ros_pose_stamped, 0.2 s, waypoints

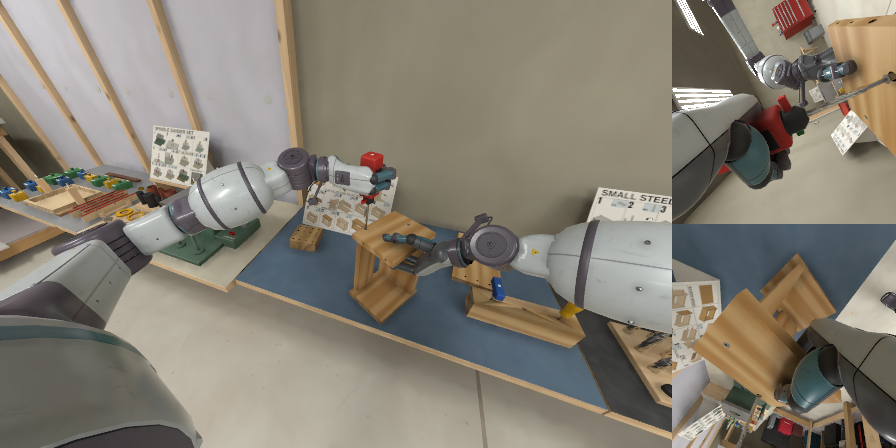R 667 179 1038, 2 100 1, 1 1 -100, 11, tips 20 40 153, 29 71 155, 6 72 154. L 738 221 1206, 88 -48 -4, 47 87 -13, 0, tips 13 -56 140, 27 -38 131, 8 -44 97. Base. Head 33 36. Camera 192 47 1451, 68 44 -59, 54 -84 0
right_pose: {position: {x: 0.6666, y: 0.1791, z: 1.0377}, orientation: {x: -0.703, y: 0.003, z: -0.013, w: 0.711}}
right_gripper: {position: 0.0112}
right_thumb: {thumb_x: 0.0203, thumb_y: 0.0397, thumb_z: 0.1530}
right_index: {index_x: 0.0287, index_y: 0.0710, index_z: 0.1548}
right_middle: {middle_x: 0.0056, middle_y: 0.0717, middle_z: 0.1543}
left_pose: {position: {x: 0.7384, y: 0.2211, z: 1.2064}, orientation: {x: 0.134, y: 0.709, z: -0.213, w: 0.659}}
left_gripper: {position: 0.0000}
left_thumb: {thumb_x: 0.0126, thumb_y: -0.0563, thumb_z: 0.1405}
left_index: {index_x: 0.0274, index_y: -0.0383, index_z: 0.1310}
left_middle: {middle_x: 0.0077, middle_y: -0.0437, middle_z: 0.0970}
base: {forward: 0.0000, left: 0.0000, turn_left: 0.000}
head: {pan: 0.571, tilt: 0.633}

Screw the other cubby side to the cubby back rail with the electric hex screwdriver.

right_pose: {position: {x: 0.6672, y: 0.1785, z: 1.0386}, orientation: {x: -0.701, y: 0.000, z: -0.013, w: 0.713}}
right_gripper: {position: 0.0003}
right_thumb: {thumb_x: 0.0234, thumb_y: 0.0795, thumb_z: 0.1351}
right_index: {index_x: 0.0289, index_y: 0.0437, index_z: 0.1423}
right_middle: {middle_x: 0.0064, middle_y: 0.0604, middle_z: 0.1491}
left_pose: {position: {x: 0.7367, y: 0.2195, z: 1.1999}, orientation: {x: 0.143, y: 0.706, z: -0.224, w: 0.656}}
left_thumb: {thumb_x: 0.0174, thumb_y: -0.0749, thumb_z: 0.1328}
left_index: {index_x: 0.0268, index_y: -0.0346, index_z: 0.1278}
left_middle: {middle_x: 0.0085, middle_y: -0.0385, middle_z: 0.0926}
head: {pan: 0.569, tilt: 0.633}
